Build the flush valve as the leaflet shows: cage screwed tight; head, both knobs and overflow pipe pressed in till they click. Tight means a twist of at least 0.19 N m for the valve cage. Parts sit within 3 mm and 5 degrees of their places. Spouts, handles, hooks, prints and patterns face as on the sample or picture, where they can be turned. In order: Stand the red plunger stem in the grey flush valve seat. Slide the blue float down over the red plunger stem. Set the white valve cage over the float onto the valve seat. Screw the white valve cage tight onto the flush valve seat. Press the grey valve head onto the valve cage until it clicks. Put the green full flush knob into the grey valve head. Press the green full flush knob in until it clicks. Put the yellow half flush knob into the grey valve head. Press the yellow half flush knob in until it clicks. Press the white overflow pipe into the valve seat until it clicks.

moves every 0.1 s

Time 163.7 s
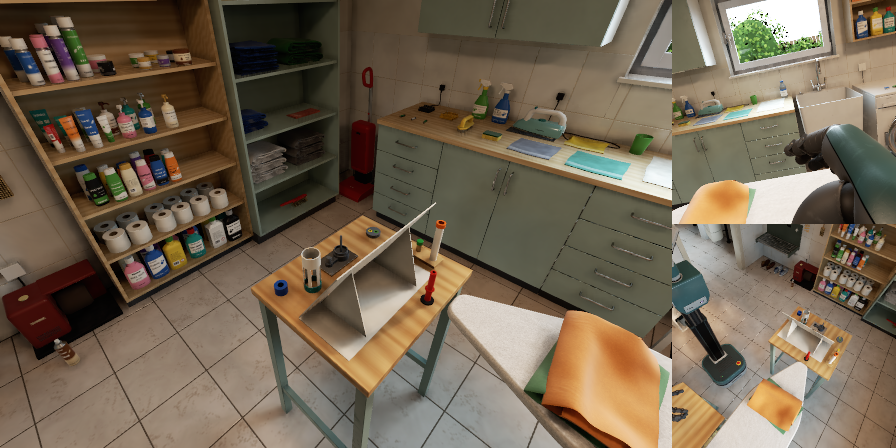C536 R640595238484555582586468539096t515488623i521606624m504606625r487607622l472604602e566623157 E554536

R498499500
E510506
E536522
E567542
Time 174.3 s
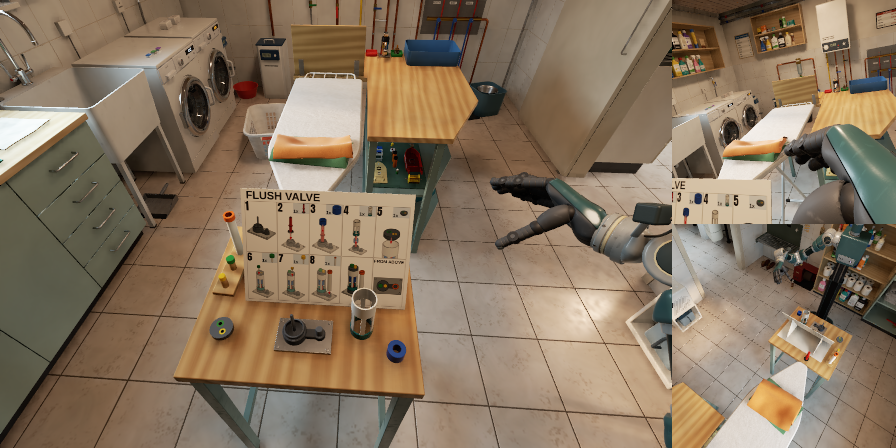C545 R570592352423555532515468593096t515488623i521606624m504606625r487607622l472604602e597620246 E497545

B503557476
B502553478
B502548480
B502542482
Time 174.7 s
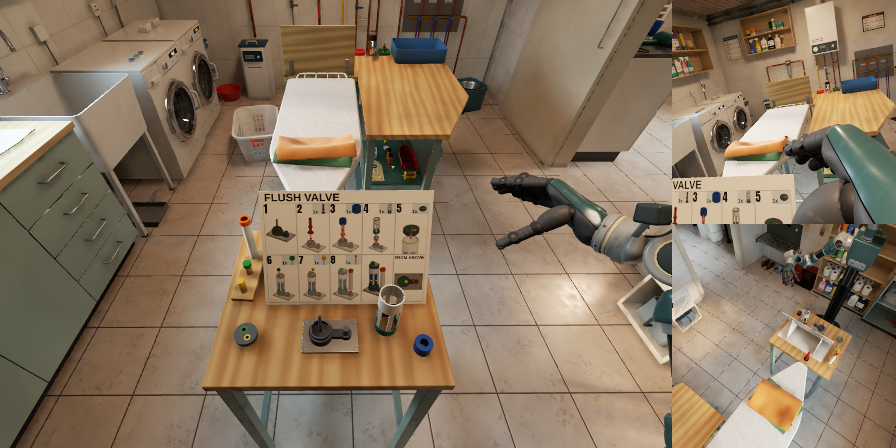C545 R570592352423555531515468594096t515488623i521606624m504606625r487607622l472604602e595619244 E497545

B502536484
B501529487
B500523491
B500516494
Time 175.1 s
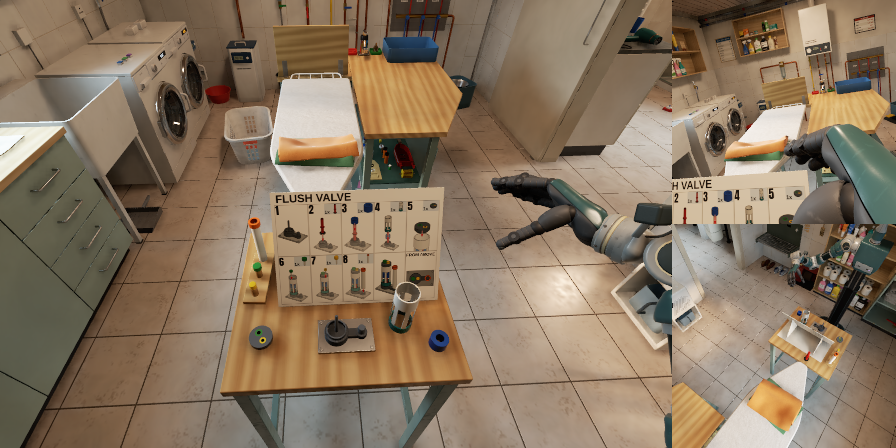C545 R570592352423555531515468594096t515488623i521606624m504606625r487607622l472604602e597619245 E497545

B500509496
hold
hold
hold
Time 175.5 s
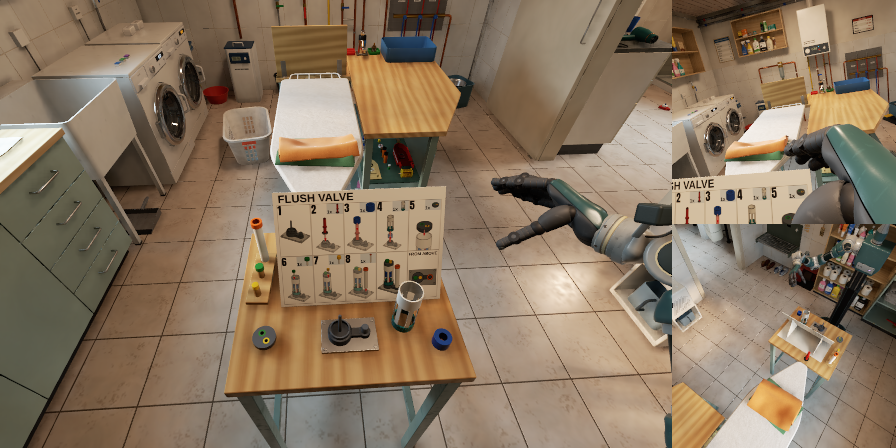C545 R570592352423555531515468594096t515488623i521606624m504606625r487607622l472604602e597619245 E497545

hold
hold
B500501499
B500507496
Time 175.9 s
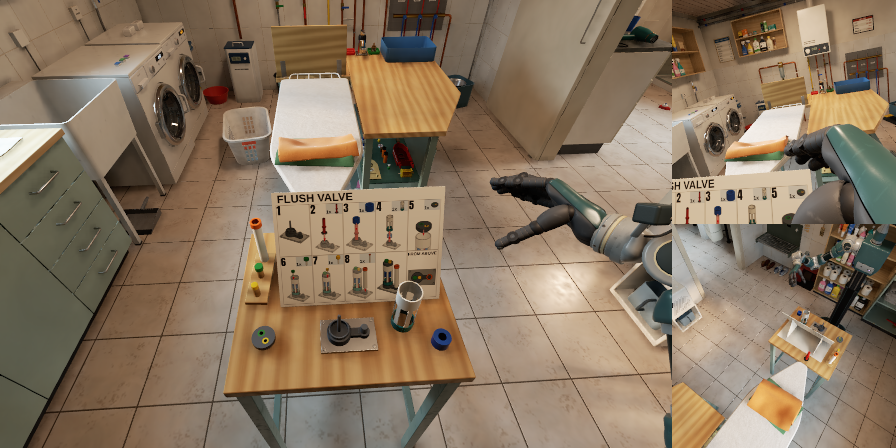C545 R570592352423555531515468594096t515488623i521606624m504606625r487607622l472604602e597619245 E497545

B500515491
B501525486
B501534481
B501542476
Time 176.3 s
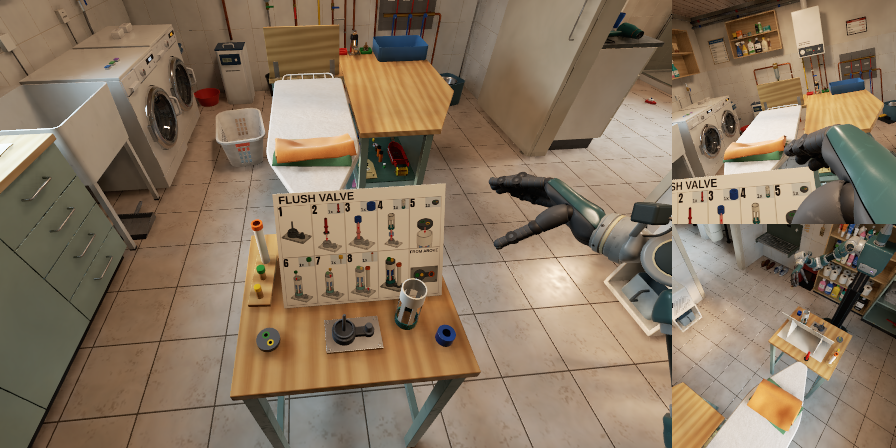C545 R569592352423555531515468594096t515488623i521606624m504606625r487607622l472604602e596619245 E497545

B501549471
B502555468
R500500499 B502559465
B503563462
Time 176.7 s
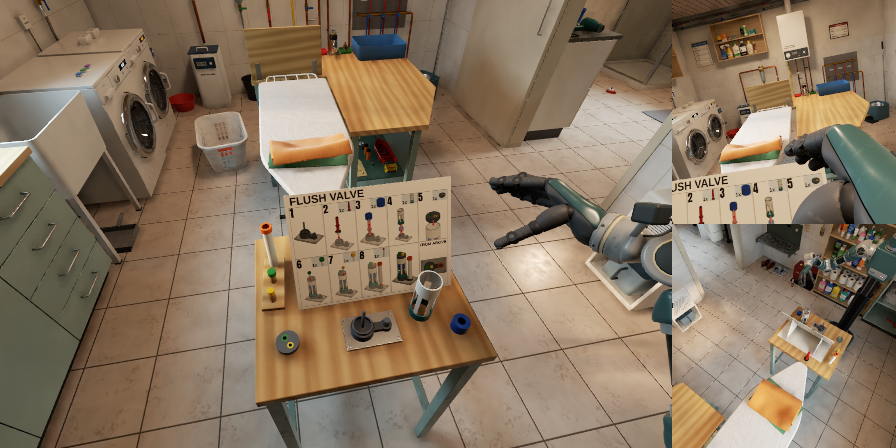C545 R569592352423555531515468594096t515488623i521606624m504606625r487607622l472604602e593620244 E497545

B503567460
B503569460
B503569460
B503569459
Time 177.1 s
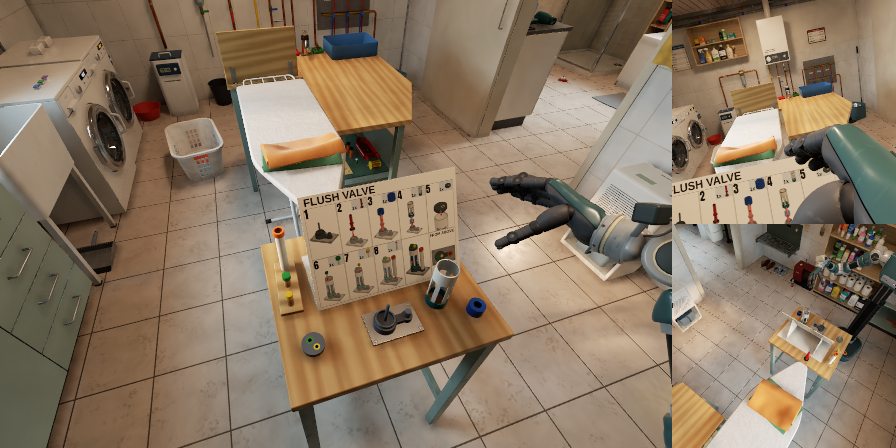C545 R570592352423555531515468594096t515488623i521606624m504606625r487607622l472604602e597620246 E497545

B503567460
B503564462
B503560464
B502556467
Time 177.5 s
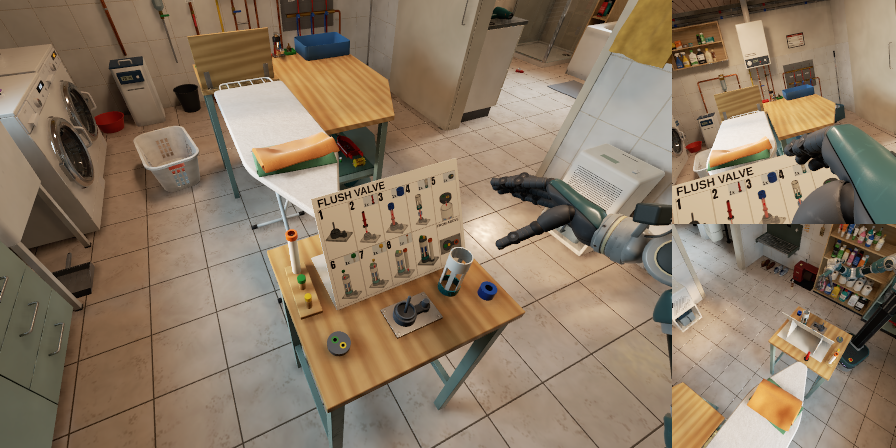C545 R570592352423555532515468594096t515488623i521606624m504606625r487607622l472604602e597620246 E497545

B502550471
B501543475
B501535479
B501526484
